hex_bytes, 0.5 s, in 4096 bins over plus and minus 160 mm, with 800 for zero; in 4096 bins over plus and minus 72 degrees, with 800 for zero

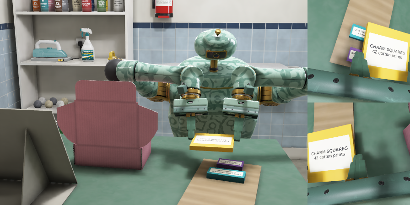R 122 399 1189, -2 84 -54, -98 9 17, 0. L 264 392 1155, -18 84 -51, -96 -5 26, 0. Base. Camera 500, 0 24 97, 100 0 0

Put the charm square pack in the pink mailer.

4A786B54982E7F47B6FFF47A8FC52482080D7AEFF4800800800
